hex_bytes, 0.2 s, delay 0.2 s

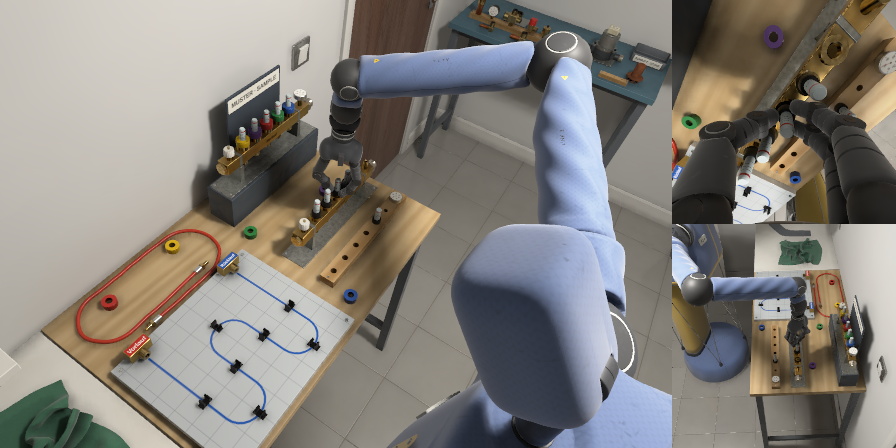R 93 982 1007, 0 100 0, 100 0 -2, 12, tips 0 -18 176, 15 17 178, -15 17 178. Camera 1118, 7 75 66, 100 -9 0

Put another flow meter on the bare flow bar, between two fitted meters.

80D7FC7FB7FC803C3FFFC800800800800800800800800800
